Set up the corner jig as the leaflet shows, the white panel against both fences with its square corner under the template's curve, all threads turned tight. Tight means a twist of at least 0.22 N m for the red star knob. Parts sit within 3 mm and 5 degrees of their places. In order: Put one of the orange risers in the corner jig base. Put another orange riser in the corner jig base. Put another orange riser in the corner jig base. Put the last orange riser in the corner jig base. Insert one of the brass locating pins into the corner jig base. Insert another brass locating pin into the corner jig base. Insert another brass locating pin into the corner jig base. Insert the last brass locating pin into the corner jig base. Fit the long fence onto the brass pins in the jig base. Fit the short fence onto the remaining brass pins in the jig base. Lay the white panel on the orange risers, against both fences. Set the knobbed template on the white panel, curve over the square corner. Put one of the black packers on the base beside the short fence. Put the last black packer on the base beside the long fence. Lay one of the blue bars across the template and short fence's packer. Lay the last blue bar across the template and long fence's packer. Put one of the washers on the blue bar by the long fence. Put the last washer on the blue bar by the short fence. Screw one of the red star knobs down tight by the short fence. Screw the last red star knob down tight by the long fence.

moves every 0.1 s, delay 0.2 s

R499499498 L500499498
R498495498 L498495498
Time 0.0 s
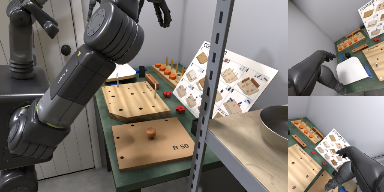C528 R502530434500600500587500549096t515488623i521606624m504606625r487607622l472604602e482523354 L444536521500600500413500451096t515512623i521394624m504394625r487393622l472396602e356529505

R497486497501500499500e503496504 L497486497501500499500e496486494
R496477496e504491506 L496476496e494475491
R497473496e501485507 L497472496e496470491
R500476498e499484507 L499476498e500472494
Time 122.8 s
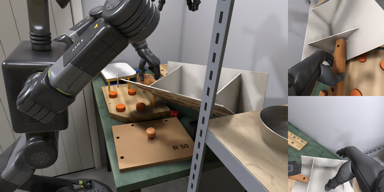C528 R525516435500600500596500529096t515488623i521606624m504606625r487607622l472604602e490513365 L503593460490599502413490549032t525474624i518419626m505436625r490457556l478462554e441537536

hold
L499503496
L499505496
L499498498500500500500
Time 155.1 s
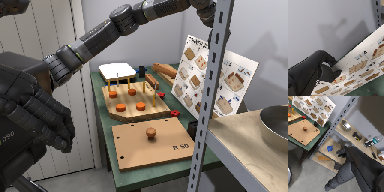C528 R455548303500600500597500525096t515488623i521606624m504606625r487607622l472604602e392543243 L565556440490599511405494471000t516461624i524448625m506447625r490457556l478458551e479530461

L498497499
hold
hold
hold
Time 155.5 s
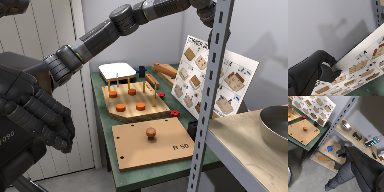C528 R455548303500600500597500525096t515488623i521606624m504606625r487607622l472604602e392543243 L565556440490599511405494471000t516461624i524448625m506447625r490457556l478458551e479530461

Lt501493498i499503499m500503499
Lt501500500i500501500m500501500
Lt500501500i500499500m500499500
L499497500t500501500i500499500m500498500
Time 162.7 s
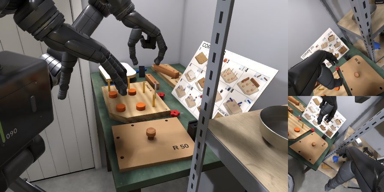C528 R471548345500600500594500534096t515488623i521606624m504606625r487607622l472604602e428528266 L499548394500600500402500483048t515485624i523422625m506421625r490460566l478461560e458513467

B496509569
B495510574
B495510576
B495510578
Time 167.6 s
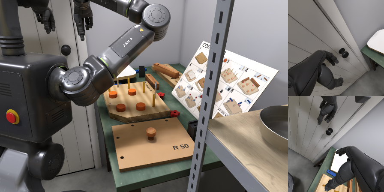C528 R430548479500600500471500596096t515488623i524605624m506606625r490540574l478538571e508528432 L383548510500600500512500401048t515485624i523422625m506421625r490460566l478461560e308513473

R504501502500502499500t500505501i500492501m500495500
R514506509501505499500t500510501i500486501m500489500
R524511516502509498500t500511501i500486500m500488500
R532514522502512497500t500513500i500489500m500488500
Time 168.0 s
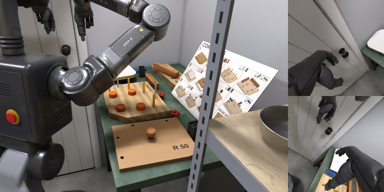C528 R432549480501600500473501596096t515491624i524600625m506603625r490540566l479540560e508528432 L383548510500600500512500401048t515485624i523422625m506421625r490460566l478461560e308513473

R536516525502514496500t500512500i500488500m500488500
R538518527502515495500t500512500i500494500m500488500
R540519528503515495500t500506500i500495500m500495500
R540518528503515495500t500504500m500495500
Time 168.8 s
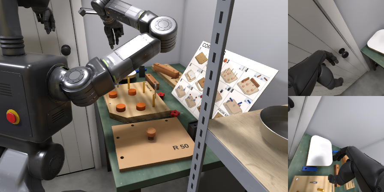C528 R464564502512599503514496599054t515512624i524580625m506581625r490540566l479540560e515537429 L383548510500600500512500401048t515485624i523422625m506421625r490460566l478461560e308513473

R540518529502515495500t500498500r500500501
R539518529503515495500
R539518528503515495500
R539519529503516495500
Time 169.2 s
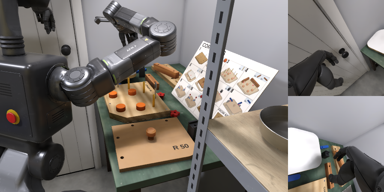C528 R482573515520598501535492593051t515514624i524580625m507580625r490540566l479539560e515541432 L383548510500600500512500401048t515485624i523422625m506421625r490460566l478461560e308513473

R539518529503516495500
R539519529503515495500
R540518530503515495500
R539518530504515495500
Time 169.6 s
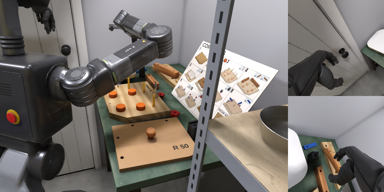C528 R500581527526596499555486582051t515514624i524580625m507580625r490540566l479539560e513545437 L383548510500600500512500401048t515485624i523422625m506421625r490460566l478461560e308513473

R539518530504515495500
R538518529503515495500
R534519526503514496500
R526522520503510497500
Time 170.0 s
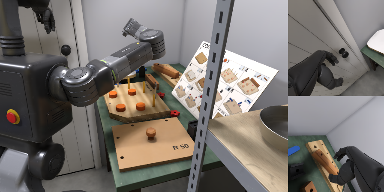C528 R518590540532595496571479567051t515514624i524580625m507580625r490540566l479539560e507550446 L383548510500600500512500401048t515485624i523422625m506421625r490460566l478461560e308513473

R516522513502506497500
R507521506
R500514501
R499507499501500500500
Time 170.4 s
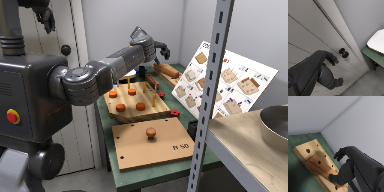C528 R528599547535593493578474557051t515514624i524580625m507580625r490540566l479539560e497557456 L383548510500600500512500401048t515485624i523422625m506421625r490460566l478461560e308513473

hold
hold
hold
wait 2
R499498499
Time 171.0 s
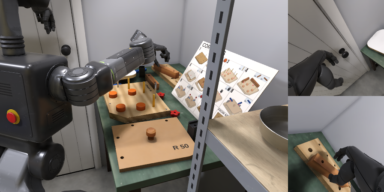C528 R528602548536593494578474556051t515514624i524580625m507580625r490540566l479539560e497560457 L383548510500600500512500401048t515485624i523422625m506421625r490460566l478461560e308513473

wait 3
R499507500t500505500i500495500m500495500
R498515500
R499519500t500505500i500495500m500495500
R500514500500500500500t500504500i500495500m500495500
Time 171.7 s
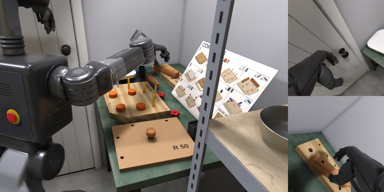C528 R528603548536593494578474556049t515515624i524579625m507579625r490540566l479539560e497560457 L383548510500600500512500401048t515485624i523422625m506421625r490460566l478461560e308513473

R500508499i500495500m500495500
Rt500503500i500495500m500495500
Rt500503500i500495500m500495500
Rt500503500i500495500m499500500
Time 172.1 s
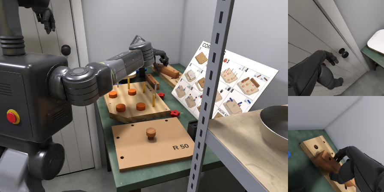C528 R527610548535593493578474557036t515521624i524572625m507572625r490540566l479539560e496563458 L383548510500600500512500401048t515485624i523422625m506421625r490460566l478461560e308513473

Rt500503500i500495500
Rt500504500i500495500m500502500
Ri500498499m500497499
Rt501514497i499493498m500491498r500501498l500501498
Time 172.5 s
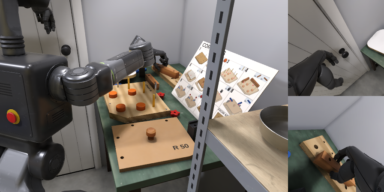C528 R527610548536593494578474557030t515523624i524567625m506570625r490540566l479539560e496563457 L383548510500600500512500401048t515485624i523422625m506421625r490460566l478461560e308513473

Rt502524493i498488496m500487496r500500497l501500497
Rt503527491i498487496m500488496r500500497l501501497
Rt503528490i498485495m499487495r500500497l501501497
Rr500500497
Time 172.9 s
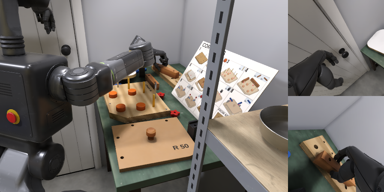C528 R527610548535593493578474556026t515525624i524565625m507567625r490540564l479539557e496563457 L383548510500600500512500401048t515485624i523422625m506421625r490460566l478461560e308513473

Rr500500497l500500498
R500497499r500500497l500500498
R500490499
R499480498r500501497l500501498
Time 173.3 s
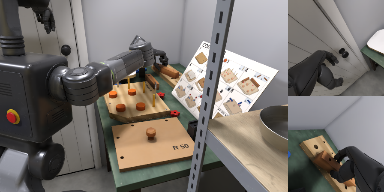C528 R527610548535593493578474557025t515526624i524565625m506567625r490540560l479540554e496563457 L383548510500600500512500401048t515485624i523422625m506421625r490460566l478461560e308513473

R497470496
R494464492500501500500
R487463482500503500500t501527491r500501499l500501499
R479466472500504500500
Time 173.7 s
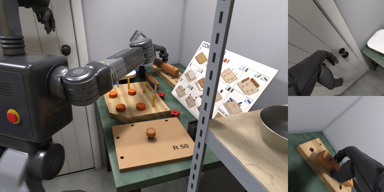C528 R527601547535593494578474556025t516526624i524565625m506567625r490541557l478541552e497560457 L383548510500600500512500401048t515485624i523422625m506421625r490460566l478461560e308513473

R474471465500505500500
R471475461499506500500r499501499l500500499
R471478458499507500500
R472480456499507500500
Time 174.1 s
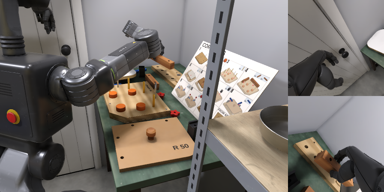C528 R517588535535593492582473551025t516526624i524565625m506567625r490542557l478542551e502551451 L383548510500600500512500401048t515485624i523422625m506421625r490460566l478461560e308513473

R475482454499506500500e508476481
R479485450499506501500e506467477
R486488446499506501500e506466473
R491493446499506500500e506468470
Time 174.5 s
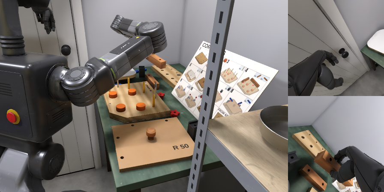C528 R506580517535593489586473544025t516526624i524565625m506566625r490542556l478542551e507543443 L383548510500600500512500401048t515485624i523422625m506421625r490460566l478461560e308513473

R495497445499506500500e505470468
R498498444499506501500e503470465
R500500443499506501500e503473463
R500500444499506500500e506483465
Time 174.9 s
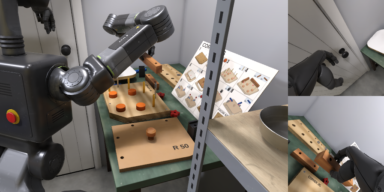C528 R502578494534593487589473537025t516526624i524565625m506566625r490542556l478542551e510529430 L383548510500600500512500401048t515485624i523422625m506421625r490460566l478461560e308512473

R499505448498505500500e510496472
R500511455498505501500e512504478
R500518470
R500525485499502500500
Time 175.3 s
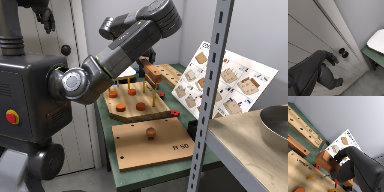C528 R501580471533593484591473531025t516526624i524565625m506566625r490542556l478542551e513522415 L383548510500600500512500401048t515485624i523422625m506421625r490460566l478461560e308513473

R499524494
R499518498
R499508500
hold
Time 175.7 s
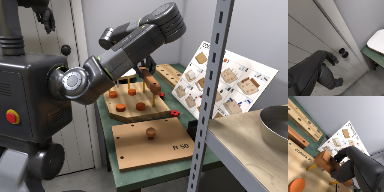C528 R501589465532593483592474529025t515526624i524565625m506566625r490542556l478542551e516525413 L383548510500600500512500401048t515485624i523422625m506421625r490460566l478461560e308513473

R499499499
hold
Rt501528490i498486496m500488496r500501500l501498502
hold
hold
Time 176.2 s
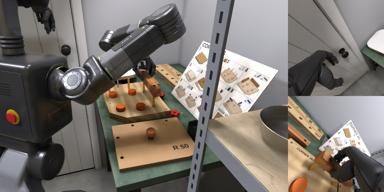C528 R501591465532593482592474528025t515526624i524565625m506566625r490542556l478542551e516526415 L383548510500600500512500401048t515485624i523422625m506421625r490460566l478461560e308513473

Rl502498502
hold
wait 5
R500500500498501501500
R500501501496502502500
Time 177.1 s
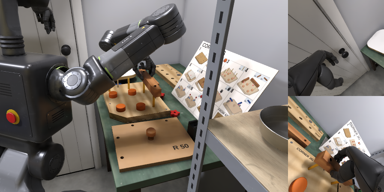C528 R501591465532593482592474528025t515526624i524565625m506567625r490543557l480538553e516526415 L383548510500600500512500401048t515485624i523422625m506421625r490460566l478461560e308513473

R500502501495502502500
R500502501495502501500
R499502501495502501500
R499501501496501501500
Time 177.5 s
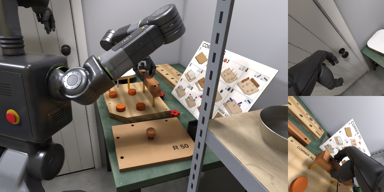C528 R502592465529593477593477528025t515526624i524565625m506567625r490543557l480538553e516527416 L383548510500600500512500401048t515485624i523422625m506421625r490460566l478461560e308513473

R499500500
R500499499499500500500
R500499499
hold
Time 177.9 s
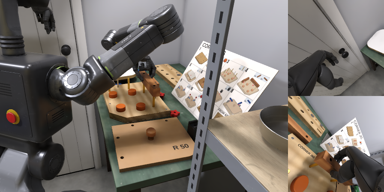C528 R501593466527592472594480527025t515526624i524565625m506567625r490543557l480538553e515527418 L383548510500600500512500401048t515485624i523422625m506421625r490460566l478461560e308513473

hold
hold
R499499499500501500500
hold
R499501499
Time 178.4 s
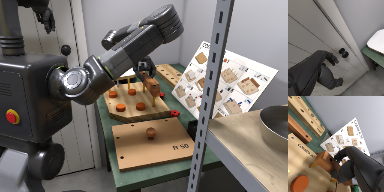C528 R502593466527592471594480527025t515526624i524565625m506567625r490543557l480538553e515527418 L383548510500600500512500401048t515485624i523422625m506421625r490460566l478461560e308513473

R499503499
R499504499
R500504500
R500504500
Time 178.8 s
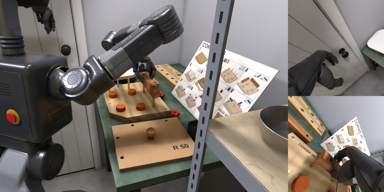C528 R501594466527592471594480526025t515526624i524565625m506567625r490543557l480538553e515528419 L383548510500600500512500401048t515485624i523422625m506421625r490460566l478461560e308513473

R499504499
R499504499
R499504499
R500504499
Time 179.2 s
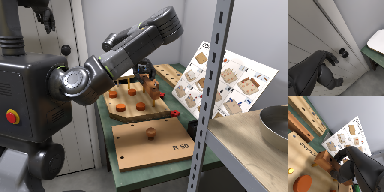C528 R501597466527592471594481526025t515526624i524565625m506567625r490543557l480538553e515529420 L383548510500600500512500401048t515485624i523422625m506421625r490460566l478461560e308513473

R500504499
R499504499
R499504499
R499504499
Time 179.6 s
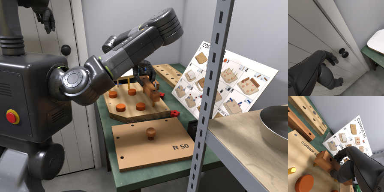C528 R502599466527592471594480526025t515526624i524565625m506567625r490543557l480538553e515530421 L383548510500600500512500401048t515485624i523422625m506421625r490460566l478461560e308513473

R499504499
R499504499
R500504499
R500504499e498499502
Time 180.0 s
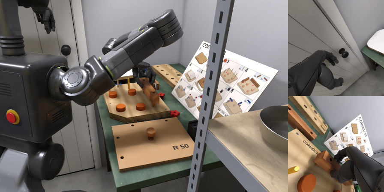C528 R501602466527592471594480526025t515526624i524565625m506567625r490543557l480538553e515531422 L383548510500600500512500401048t515485624i523422625m506421625r490460566l478461560e308513473

R499504499
R499503499
R499504500
R499504499
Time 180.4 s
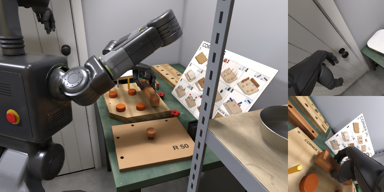C528 R501604466527592471594481526025t515526624i524565625m506567625r490543557l480538553e515531423 L383548510500600500512500401048t515485624i523422625m506421625r490460566l478461560e308513473

R500504499
R500504499
R499504499
R499504499
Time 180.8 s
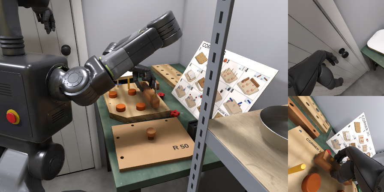C528 R502606466527592471594480526025t515526624i524565625m506567625r490543557l480538553e515532424 L383548510500600500512500401048t515485624i523422625m506421625r490460566l478461560e308513473

R499504499
R499504499
R499504499
hold
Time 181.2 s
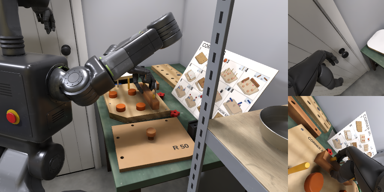C528 R501609466527592471594480526025t515526624i524565625m506567625r490543557l480538553e515533425 L383548510500600500512500401048t515485624i523422625m506421625r490460566l478461560e308513473

R500498499
hold
hold
hold
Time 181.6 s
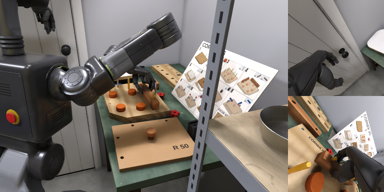C528 R501609466527592471594481526025t514526624i524565625m506567625r490543557l480538553e515534425 L383548510500600500512500401048t515485624i523422625m506421625r490460566l478461560e308513473

R499499499
hold
Rt502524492i498488496m500489496l500500501
Rt501510498i499495499m500495499
R500498499t500499500i500501500m500501500l501500500
Rt500499500l501500500
Rt500499500i500502500m500502500
Rt500499500i500502500m500502500
R499498499t500496500i500505500m500504500r500500501
R499489499t501491500i500510500m500509500r500500503l500500502
